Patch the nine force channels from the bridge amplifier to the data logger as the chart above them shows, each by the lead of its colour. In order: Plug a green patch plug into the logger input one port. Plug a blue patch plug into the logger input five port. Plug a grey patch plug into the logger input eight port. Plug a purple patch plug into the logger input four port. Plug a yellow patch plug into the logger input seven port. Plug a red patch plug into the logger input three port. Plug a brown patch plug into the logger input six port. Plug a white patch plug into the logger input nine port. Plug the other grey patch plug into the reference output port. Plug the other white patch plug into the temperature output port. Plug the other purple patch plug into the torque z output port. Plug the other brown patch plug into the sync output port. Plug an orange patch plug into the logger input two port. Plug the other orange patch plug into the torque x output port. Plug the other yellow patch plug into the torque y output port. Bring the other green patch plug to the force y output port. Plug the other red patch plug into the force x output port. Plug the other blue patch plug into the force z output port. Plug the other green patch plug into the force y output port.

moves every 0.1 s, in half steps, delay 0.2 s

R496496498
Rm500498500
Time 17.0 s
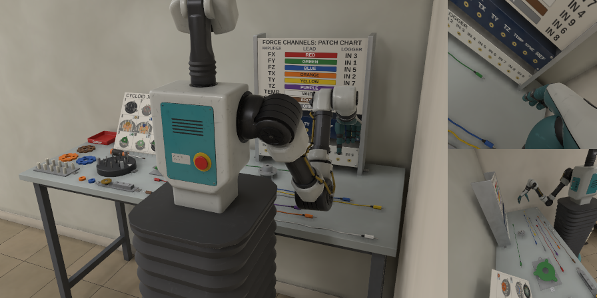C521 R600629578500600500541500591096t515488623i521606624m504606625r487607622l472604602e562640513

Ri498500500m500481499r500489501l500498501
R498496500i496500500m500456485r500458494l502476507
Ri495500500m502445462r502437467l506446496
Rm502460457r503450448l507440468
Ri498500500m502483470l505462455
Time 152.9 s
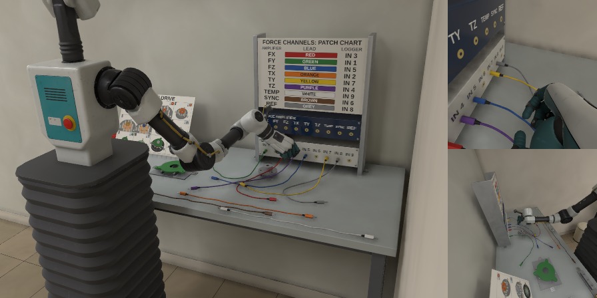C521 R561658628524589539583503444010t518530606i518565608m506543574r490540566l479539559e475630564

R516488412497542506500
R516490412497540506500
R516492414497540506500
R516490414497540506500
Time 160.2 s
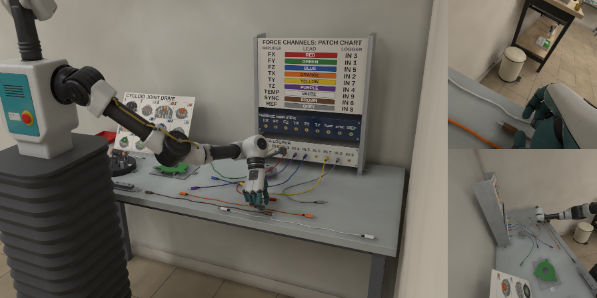C521 R530678559524597490461500408010t518530606i518565608m506543574r490540566l479539559e454618559

R496518500
R496512498
R496504500
hold
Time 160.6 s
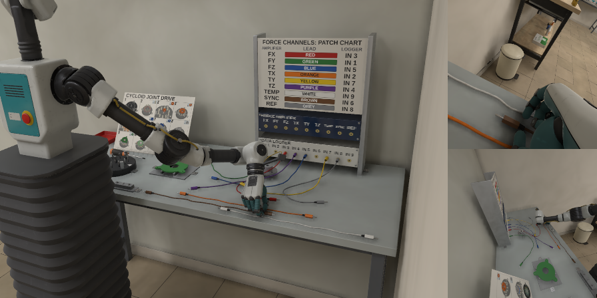C521 R530684560523597490460500408010t518530606i518565608m506543574r490540566l479539559e454618563

hold
Rt500505500i500495500
hold
hold
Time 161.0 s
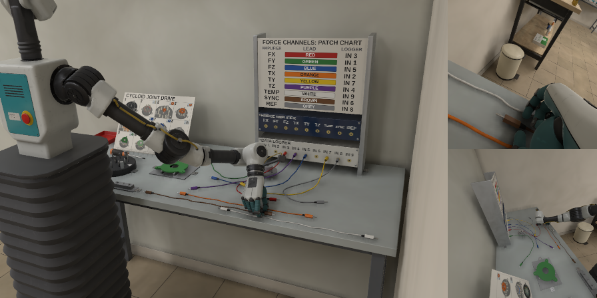C521 R530684560524597489460500408009t518530606i518565608m506543574r490540566l479539559e454618564

Ri501495500
Rt500501500i501495500
Rt500501500i501495500
Rt500502500i500495500
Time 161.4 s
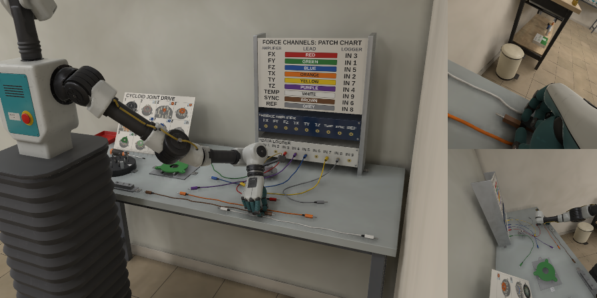C521 R529684560524597489460500408002t518535606i518559608m506543574r490540566l479539559e454618564

Rt500503500i500495500
Rt500503500i500495500
Rt500500499i500498499
Rt500504497i501495497m500500498r500500498l500500499
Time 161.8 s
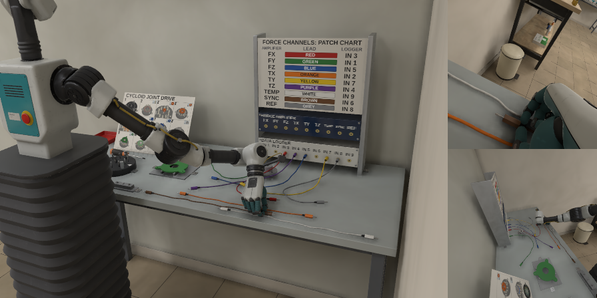C521 R529684560524597489460500408000t518536607i519555608m506543574r490540566l479539559e454618564

Rt501508495i502492495m500500497r500500497l501500497
Rt501509496i502492496m500500497r500500497
Rm500500497r500500497l501501497
Rm500500497r500500497
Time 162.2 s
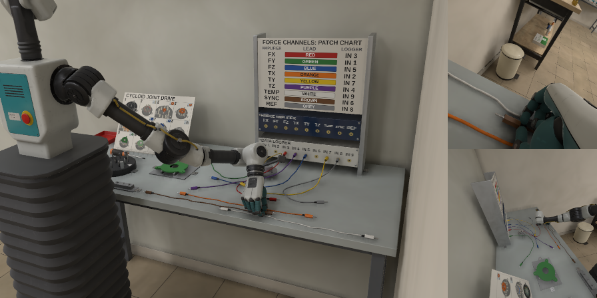C521 R529685560523597490460500408000t517537606i520553607m506543572r490540564l479539557e454618564

Ri500493496m500500497r500500497l500500498
Rm500500497r500500497l500500498
hold
Rm500500497r500501497l500501498
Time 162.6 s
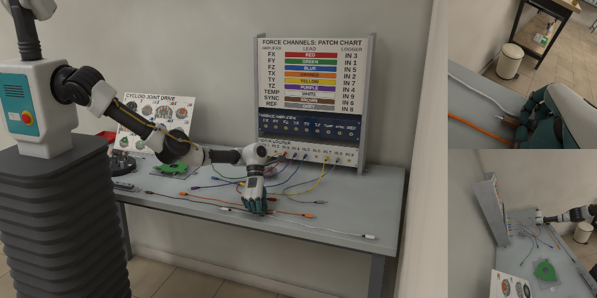C521 R529685560524597490460500408000t517537606i520553607m506543568r490540560l479540554e454618564

R496490500
R496482500
R494474505m500501498r499501499l500501499
R493466513
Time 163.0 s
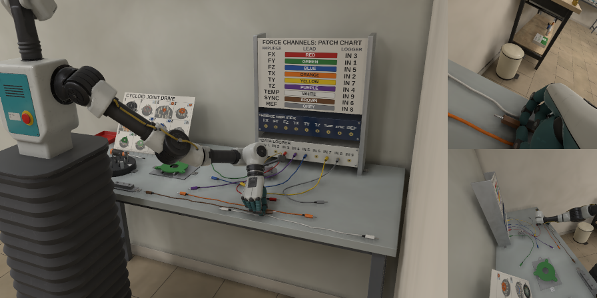C521 R529684560523597490460500408000t517537606i520553607m506543565r491541557l479541552e454618563

R491458529500494498500
R488452549502484498500m500501499r500502499l500500499
R484454568502472498500
R481462578504466498500
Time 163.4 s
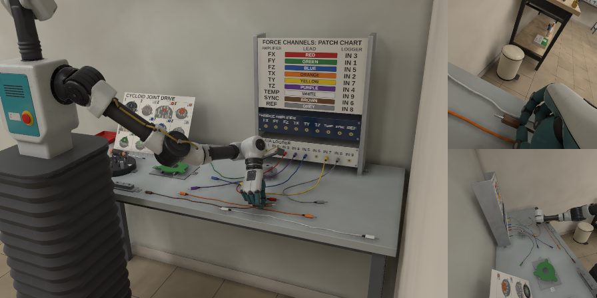C521 R529678564525596490462500407000t517537606i520553607m506545563r490541557l478542552e454618560

R481472580504462498500
R483476580504460498500
R483482578504460498500
R485484578504460496500
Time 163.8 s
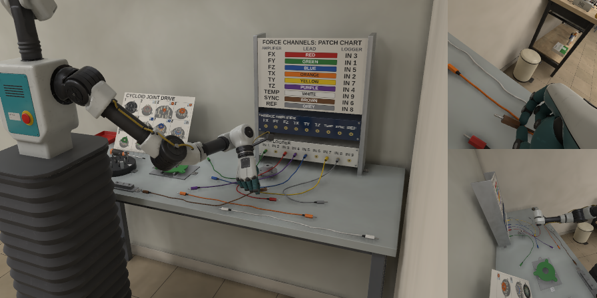C521 R525671581527596500488503401000t517537606i520553607m506545563r490543556l478542551e450622560

R485486576504460496500
R485488576504460496500
R485490576506460495500
R485492576504462496500
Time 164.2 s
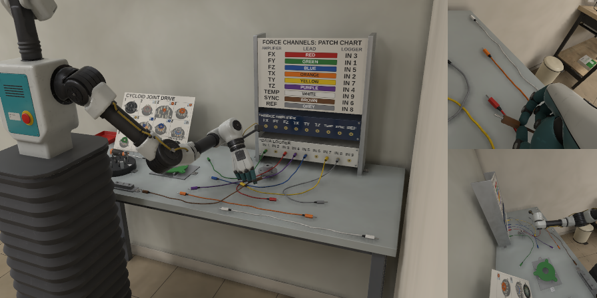C521 R523669597528595510515505401000t517537606i520553607m506545563r490543556l478542551e445626563

R483492576504462498500
R483494576504460498500
R485492578506460495500
R485494578506460495500
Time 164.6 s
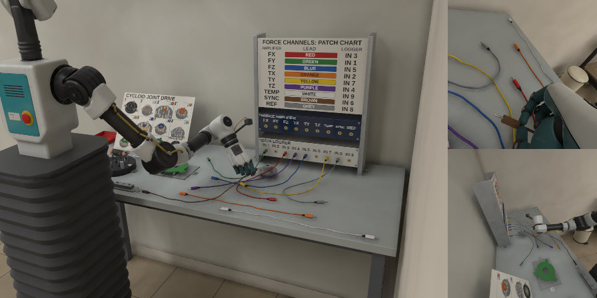C521 R520668612526595519541507409000t517537606i520553607m506545563r490543556l478542551e440630569

R483494578504460496500
R483496580504460496500
R483494582506460495500
R484494586506460497500
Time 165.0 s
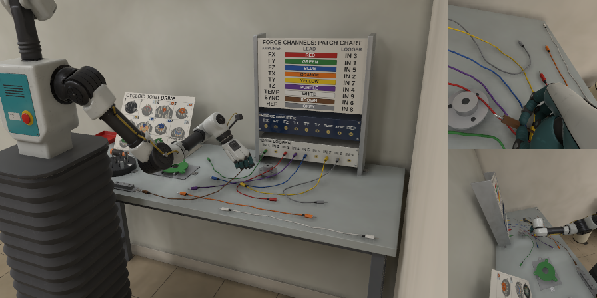C521 R517667628522593528564508424000t517537606i520553607m506545563r490543556l478542551e436632574

R482496590504460498500
R482496594504460496500
R480496594504466496500
R482494588504472498500
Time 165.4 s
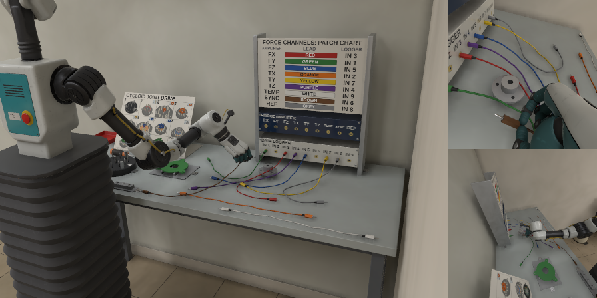C521 R514667646515592536582508444000t517537606i520553607m506545563r490543556l478542551e432632583

R485492574504484498500
R487492555
R491492531
hold
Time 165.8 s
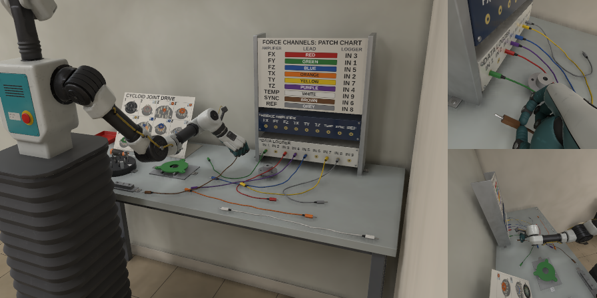C521 R511666661512591539589508455000t517537606i520553607m506545563r490543556l478542551e430629593

hold
hold
R498496498500498500500
hold
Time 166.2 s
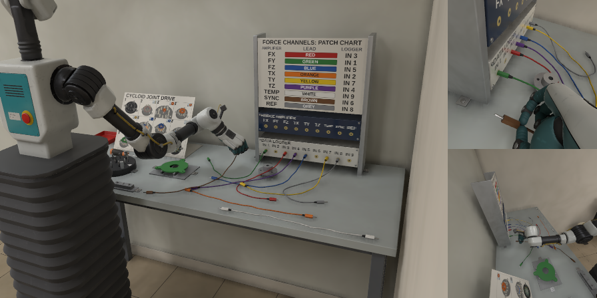C521 R511666663512591539589508455000t517537606i520553607m506545563r490543556l478542551e429628594

B500499500
B500494500
B500486500
B500479500
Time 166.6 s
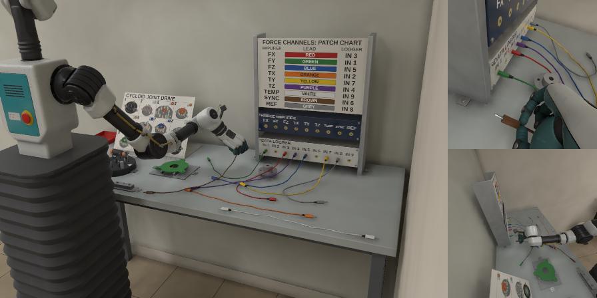C521 R511666663511591539589508456000t517537606i520553607m506545563r490543556l478542551e430628594

B500472499
B500465499
B499460500
B499456500
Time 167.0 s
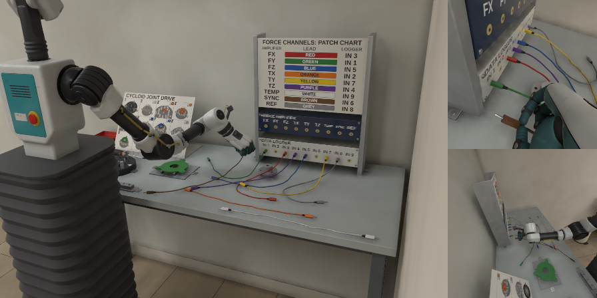C521 R520666658512591539589508456000t517537606i520553607m506545563r490543556l478542551e437628591

B500452499
B500449499
B499447499
B499447500
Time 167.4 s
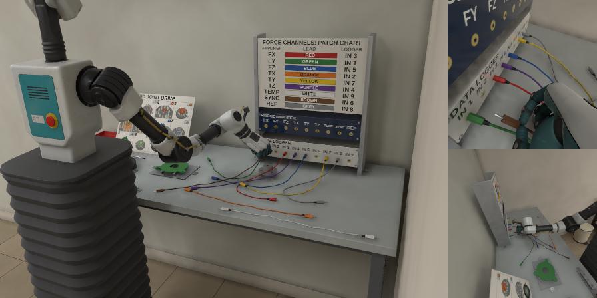C521 R538666650512591539589508455000t517537606i520553607m506545563r490543556l478542551e454628583

B500447499
B500448499
B499450499
B499454500
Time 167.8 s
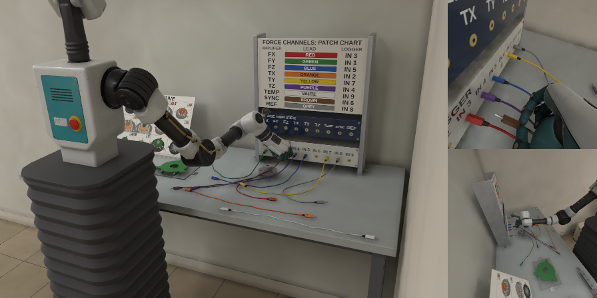C521 R559666640512591539589508455000t517537606i520553607m506545563r490543556l478542551e474628573

B500458500
B500463500
B500469499
B500475499
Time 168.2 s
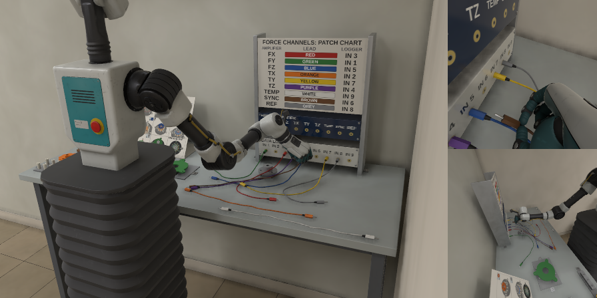C521 R576666632511591539589508455000t517537606i520553607m506545563r490543556l478542551e492628565

B500482500
B499489500
hold
hold
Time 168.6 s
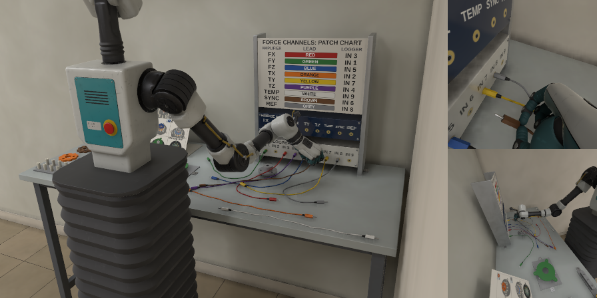C521 R585666628511591539589508455000t517537606i520553607m506545563r490543556l478542551e502628560

hold
hold
hold
hold
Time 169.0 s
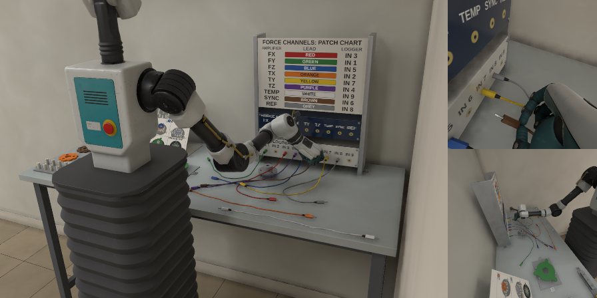C521 R585666628512591539589508455000t517537606i520553607m506545563r490543556l478542551e503628560

hold
hold
hold
R499500512
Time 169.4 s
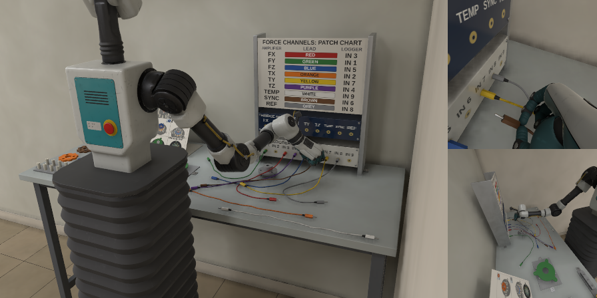C521 R585666627512591539589508455000t517537606i520553607m506545563r490543556l478542551e503628560

R504506526
R509520533
R509530531
R506532524
